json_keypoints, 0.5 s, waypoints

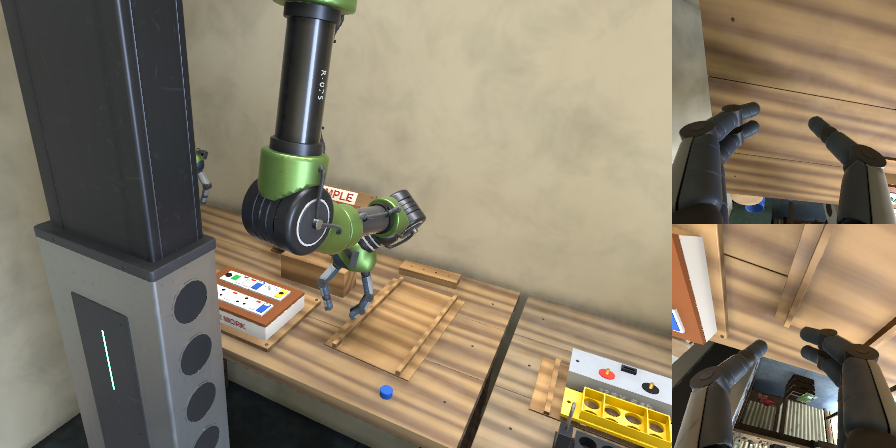R 239 -177 93, -27 7 -96, 36 -92 -17, 36, tips 0 -27 146, 12 26 146, -12 26 146. L 471 470 123, 0 0 -100, 9 -100 0, 54, tips 0 36 146, 12 -34 147, -12 -35 147. Base. Camera -527 -574 676, 80 44 -41, 49 -87 3
{"right": {"points": [271.4, -185.3, 208.3, 229.2, -150.9, 97.7, 249.2, -202.4, 88.3], "thumb": [0.0, -27.3, 145.5], "index": [11.5, 25.8, 146.4], "middle": [-11.5, 25.9, 146.4]}, "left": {"points": [470.9, 470.4, 243.5, 474.2, 433.6, 123.5, 467.7, 507.0, 123.5], "thumb": [0.0, 36.2, 145.7], "index": [11.5, -34.2, 146.6], "middle": [-11.5, -35.0, 147.0]}, "base": [0.0, 0.0, 0.000]}

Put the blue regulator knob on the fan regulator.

{"right": {"points": [229.2, -320.2, 194.0, 220.3, -260.5, 86.5, 191.2, -307.2, 77.5], "thumb": [0.0, -26.8, 145.2], "index": [11.5, 25.5, 146.3], "middle": [-11.5, 25.7, 146.4]}, "left": {"points": [471.0, 470.1, 243.3, 474.2, 433.4, 123.3, 467.6, 506.7, 123.3], "thumb": [0.0, 36.4, 145.6], "index": [11.5, -33.8, 146.8], "middle": [-11.5, -35.1, 146.9]}, "base": [-0.3, 0.0, 0.000]}
